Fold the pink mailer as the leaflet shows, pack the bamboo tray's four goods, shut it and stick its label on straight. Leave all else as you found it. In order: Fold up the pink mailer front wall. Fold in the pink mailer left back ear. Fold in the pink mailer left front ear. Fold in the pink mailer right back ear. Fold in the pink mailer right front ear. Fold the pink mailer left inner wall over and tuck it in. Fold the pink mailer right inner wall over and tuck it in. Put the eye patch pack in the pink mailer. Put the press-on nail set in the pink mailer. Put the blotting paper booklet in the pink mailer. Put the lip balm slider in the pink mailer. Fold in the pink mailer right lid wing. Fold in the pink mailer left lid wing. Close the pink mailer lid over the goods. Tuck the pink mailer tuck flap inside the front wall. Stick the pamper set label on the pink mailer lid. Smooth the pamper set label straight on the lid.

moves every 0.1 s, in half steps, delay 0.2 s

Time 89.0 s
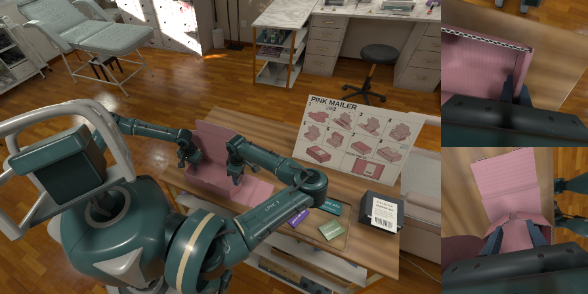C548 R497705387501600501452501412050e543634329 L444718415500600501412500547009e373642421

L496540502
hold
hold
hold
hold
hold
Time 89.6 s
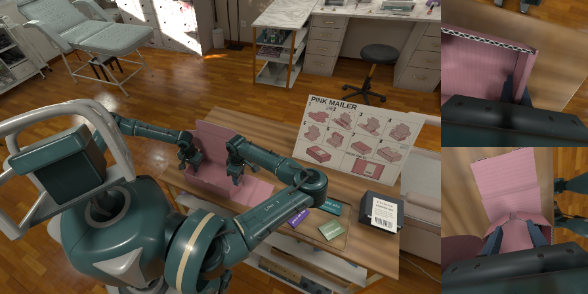C548 R497705387500600501452501412051e543634329 L444721415500600501412500547009e374642421

L496514500500500504490
L496502500500500504510
L496500500
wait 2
L500494504
L502462506
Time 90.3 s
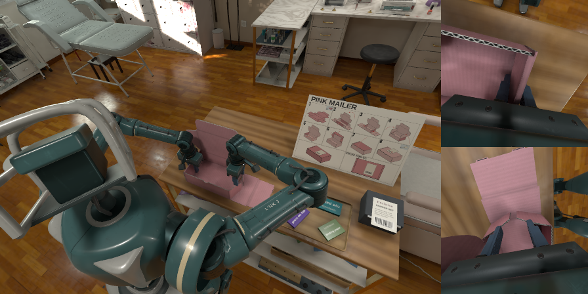C548 R497705387500600501452501412051e543634329 L444721415499600501412499547019e374642421

L504426506
L504410506
L504414506
L502446504e498470500
L500482502e498482500
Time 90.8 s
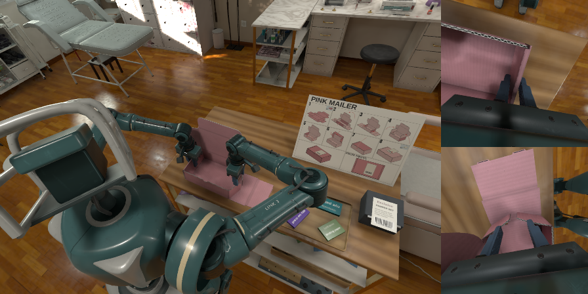C548 R497705387500600501452501412052e543634329 L445705416499600501412499547019e372634421

hold
hold
hold
R502502496
R500492498 L500504502500500500504
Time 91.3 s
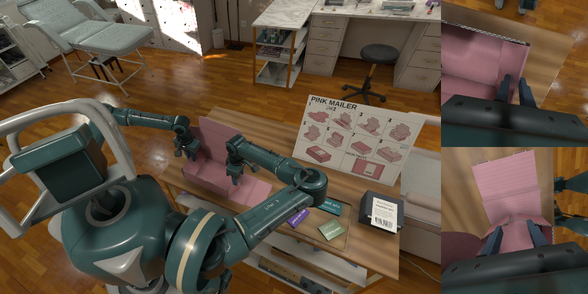C548 R497705388499600501452501412052e543635329 L445700416499600501412499547019e372632421

R496486500 L498510502
R492482504 L496516502500500500506
R488486507500502500500 L496522502500502500500
R485492511500504500500 L496524504
R490498510 L496536504
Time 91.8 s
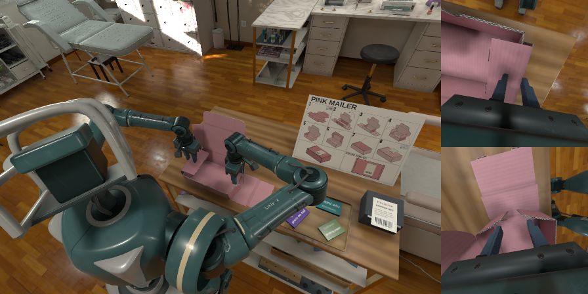C548 R495701388500600500452500412051e542633331 L444702416499600501412499547028e371633421

L496548504500500502503
L496560504
R502504506 L496570504
L496574504
L502506506498500500500
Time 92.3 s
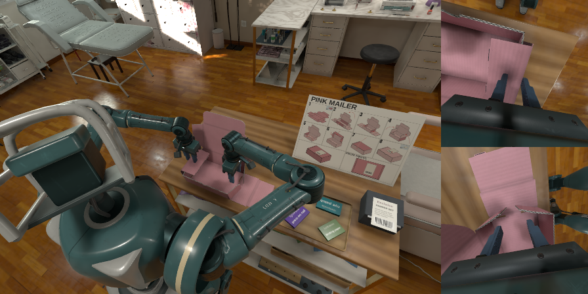C548 R493701388500600501451501413051e541633332 L444702416501600501412500548030e371634421

R504504506
hold
L498508498
hold
L500506500
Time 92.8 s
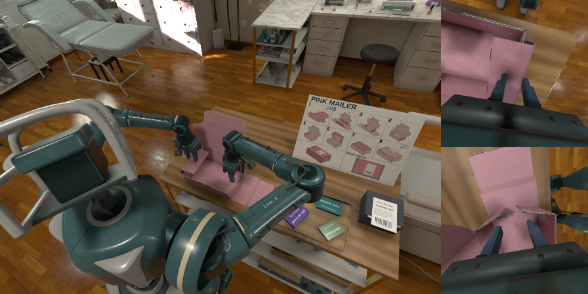C548 R494701389500600500451500413051e541633332 L445702417501600500412501548032e371634421

L500504500502500502497
R500502500500500500512
R502502500
R506500498500500500521
R508498496
